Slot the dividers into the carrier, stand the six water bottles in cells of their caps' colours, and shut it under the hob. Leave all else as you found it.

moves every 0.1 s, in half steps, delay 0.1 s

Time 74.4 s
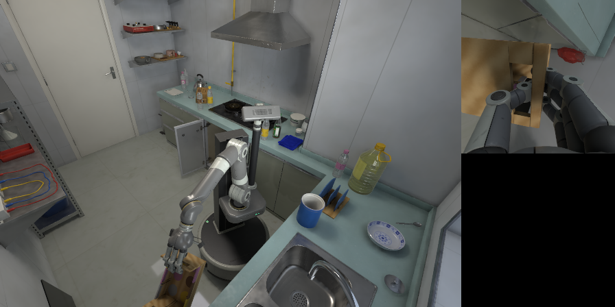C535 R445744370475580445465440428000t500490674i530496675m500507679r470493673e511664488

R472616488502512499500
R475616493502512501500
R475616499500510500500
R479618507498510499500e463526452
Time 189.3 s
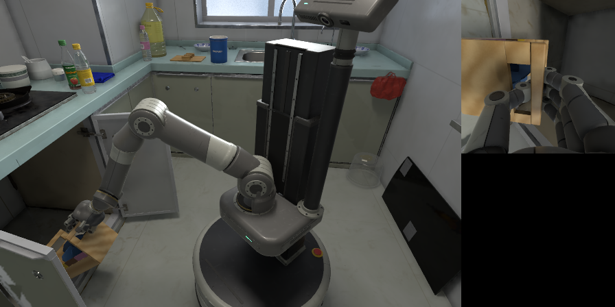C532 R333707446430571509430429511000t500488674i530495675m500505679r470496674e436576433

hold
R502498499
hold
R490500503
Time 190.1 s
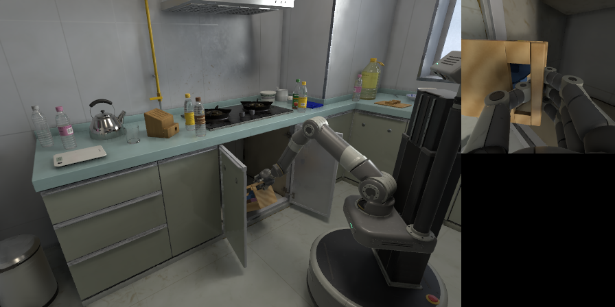C523 R542729646459568561464426557000t500488674i530495675m500505679r470496674e602604557

R452530570514498509500
R457528564514498509500
R463522554512500509500
R472518543510500507500
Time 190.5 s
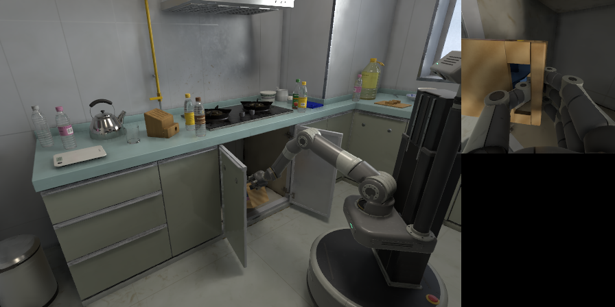C523 R533735660455561566467420551000t500488674i530495675m500505679r470496674e599617562

R480516531
R487516521504500502500
R491520516504500502500
R493522510
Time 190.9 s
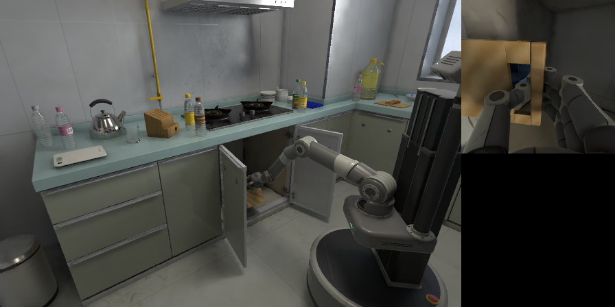C523 R528741667454557568469418548000t500488674i530495675m500505679r470496674e597629564

R498524504
R507524490502500502500
R519526473
R526528461
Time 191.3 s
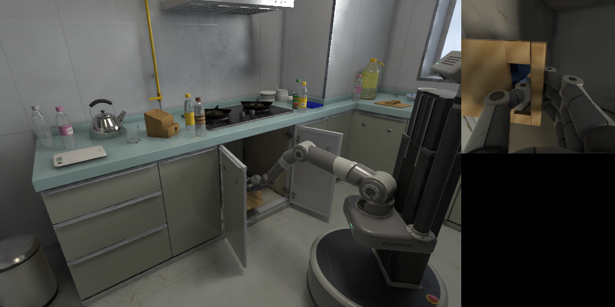C523 R528748667453556568470417547000t500488674i530495675m500505679r470495674e597635565

R526534459t500519490i500498499
R526538461
R526540463
R522538467i500496497r500498499
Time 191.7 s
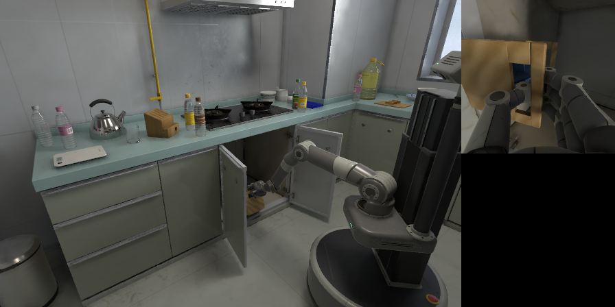C523 R534756658453555569470417546000t500489673i530493674m500506679r470494673e597635565

R517534473i500497498
R515530479
R513524483
R511520483
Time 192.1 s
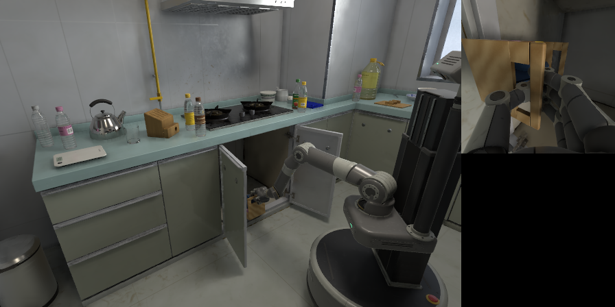C523 R538763653453555569470417546000t500489673i530490672m500506679r470493672e597638566

R509518484
R507514486t500516491i500501500m500485493r500501500
Rt500510494i500503502m500488495r500503502
Rt500504497i500506503m500492496r500506503
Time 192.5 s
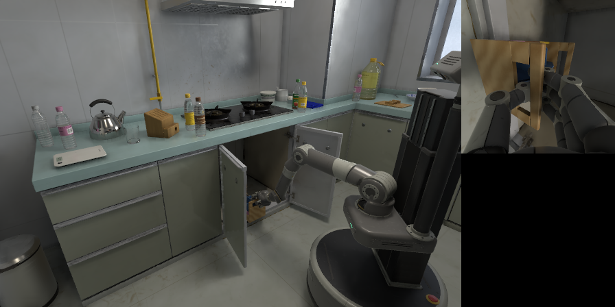C523 R539767650453555569470416546000t500489673i530491672m500506679r470493672e597640566

Rt500499499i500508504m500495498r500508504
Rt500496501i500508504m500498499r500508504
hold
Ri500507501m500502499r500504501
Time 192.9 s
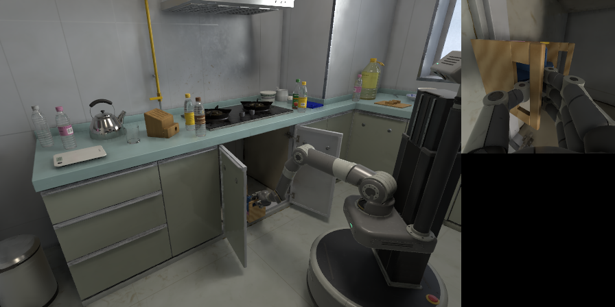C523 R539767650453555569470417546000t500486674i530498676m500505679r470501676e597640566

R502502498t500503499i500503500m500500499r500501500
Rt500513494i500497497m500495496r500495497
Rt500521489i500491495m500489494r500490494
R502500500t500517491i500492496m500490495r500492496
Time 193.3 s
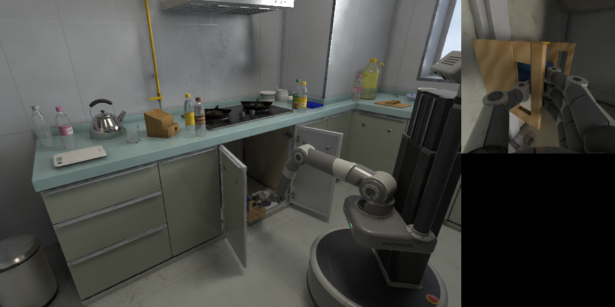C523 R540767649453555569470417546000t500488673i530501675m500507677r470501676e597640566

Rt500508496i500495500m500488497r500497500
Rt500504498i500499502m500490498r500502502
R500496500t500501499i500505503m500495499r500506503
R500494498t500495501i500513503m500504500r500513503
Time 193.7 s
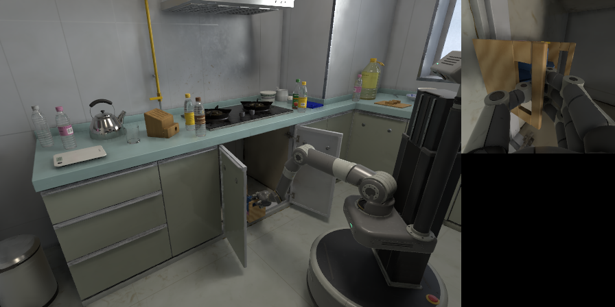C523 R540767649453555569470417546000t500489672i530495674m500507678r470496674e597640566

R500494498t500490502i500517502m500513500r500518503
R500492500t500492502i500515502m500511500r500513502
R500492500t500490502i500514501m500511500r500512501
R500494500i500510501m500507500r500508500
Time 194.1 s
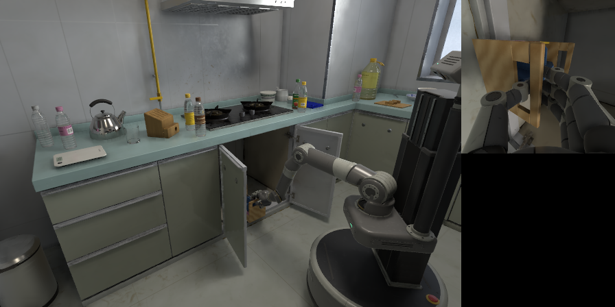C523 R540766649453555569470417546013t500481674i530512677m500517678r470513678e597638566

R500494500t500494501i500508500m500506500r500507500
R502494498t500495500i500507500m500505500r500507500
R502494498t500496500i500506500m500504500
R500496500t500495500i500506500m500504500r500506500
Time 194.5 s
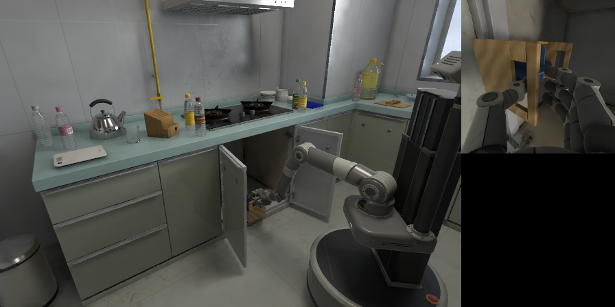C523 R540764649453555569470417546026t500475675i530521678m500524678r470521678e597637566

R500496500m500504500
R500494498t500495500i500505500m500505499r500505500
R500494498i500504500r500505500
R502494498t500496500i500504500m500503500
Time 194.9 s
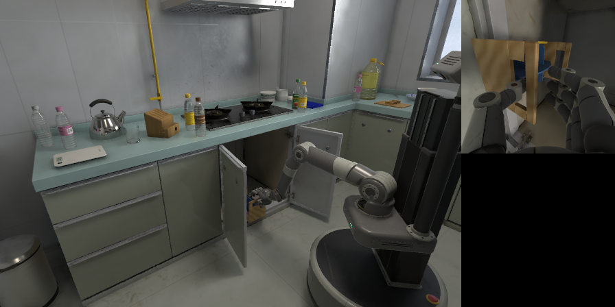C523 R540763649453555569470417547035t500470675i530527678m500528678r470527678e597636565

R504494494r500503500
R509496488
R515496477
R522494469
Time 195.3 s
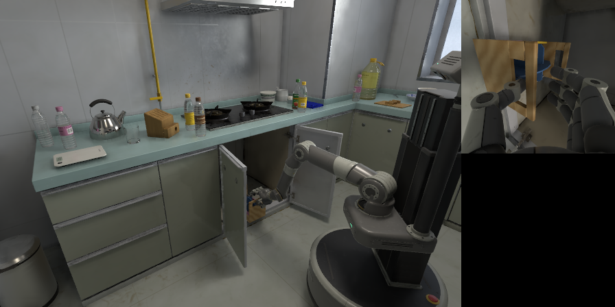C523 R541762647453555569470417547042t500466675i530531678m500531678r470531678e597634565

R522486467
R522474467
R524456465
R524444467
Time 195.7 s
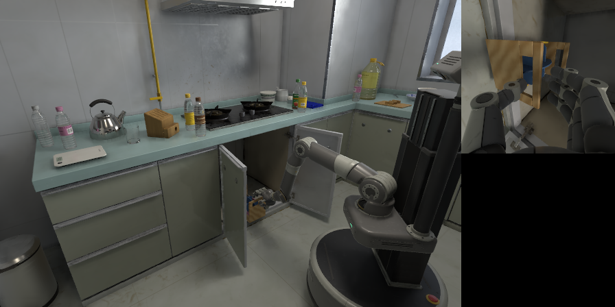C523 R547758639453555569470417546042t500466675i530531678m500531678r470532678e599624564

R513462479
hold
R500500500
hold
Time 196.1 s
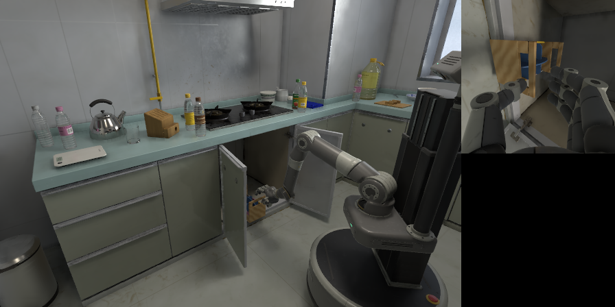C523 R549751635453555569470417547042t500466675i530531678m500531678r470532678e599619563

Rt500500501i500501500m500501500
Rt500492504i500514503m500509503r500514503
Rt500474506i500543503m500528505r500543503
Rt500454503i500565495m500540503r500565494
